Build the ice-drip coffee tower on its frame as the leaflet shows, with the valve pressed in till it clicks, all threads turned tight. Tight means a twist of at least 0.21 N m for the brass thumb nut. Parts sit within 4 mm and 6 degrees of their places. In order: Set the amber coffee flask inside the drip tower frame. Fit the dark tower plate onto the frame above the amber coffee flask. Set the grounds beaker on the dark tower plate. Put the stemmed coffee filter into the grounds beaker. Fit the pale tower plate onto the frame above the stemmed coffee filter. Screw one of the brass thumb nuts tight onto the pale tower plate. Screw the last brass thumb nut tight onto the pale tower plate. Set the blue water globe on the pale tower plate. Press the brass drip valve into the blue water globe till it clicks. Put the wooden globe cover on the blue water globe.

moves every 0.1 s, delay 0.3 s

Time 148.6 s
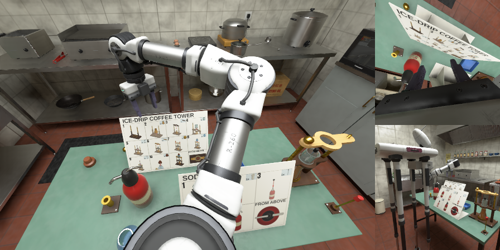C546 R455590357512599491568499573063e531538319 E493546

R437506514499477499500e434508508
R441517514500475499500e436511504
R447528512501473498500
R459543510501473498500
R471554509501473498500
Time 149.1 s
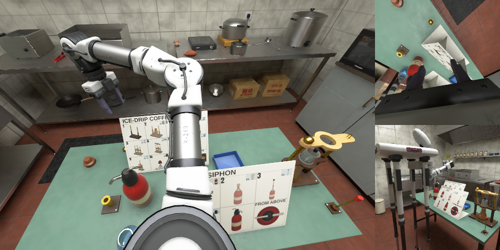C546 R421592364517598494533500594063e496542329 E493546

R484562507501474498500
R493565505501476498500
R499567504501478499500
R500567503500479499500
R501565502500479498500
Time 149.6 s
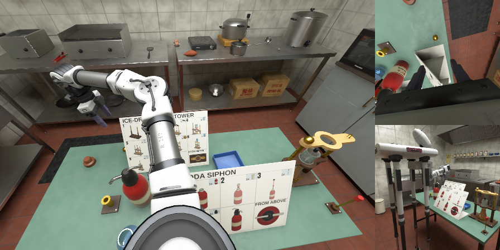C546 R404617368522598504486499599063e475555331 E493546

R500562501501480498500
R500553501501483499500
R500542501501486499500
R500528501500491500500
R500517500500495500500
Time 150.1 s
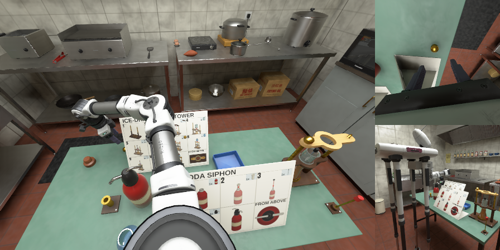C546 R404651369522597513450500587063e474571333 E493546

R500507500500498500500
R500502500
hold
hold
R503510499
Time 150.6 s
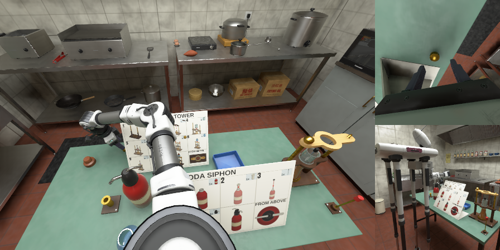C546 R404662369521597515440500580063e473578333 E493546

R506520498500499500500
R506525498
R503523499
R501519500
R501515500
R500508500
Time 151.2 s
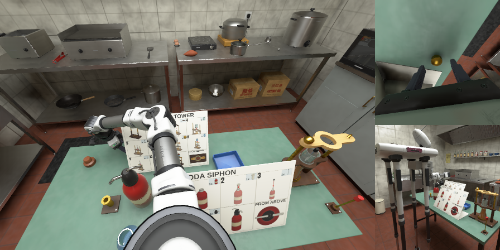C546 R406670369521597515439500580063e474581333 E493546

hold
hold
R500500500
R500500500500500500460
R500500500500500500460
R500500500500500500460
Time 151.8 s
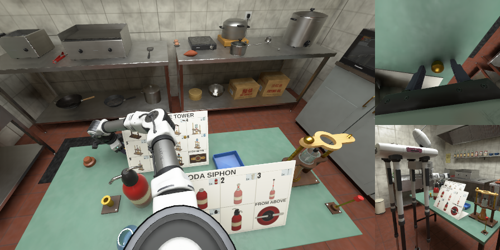C546 R406675369521597516439500580063e473584332 E493546

R500500500500500500460
R500500500500500500460
hold
R500499500
R500490500
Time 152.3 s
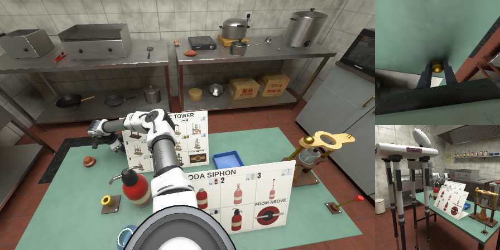C546 R406675369521597516439500580028e473584332 E493546

R500479500
R500466500
R500458500
R500451500
R500448500
R500447499
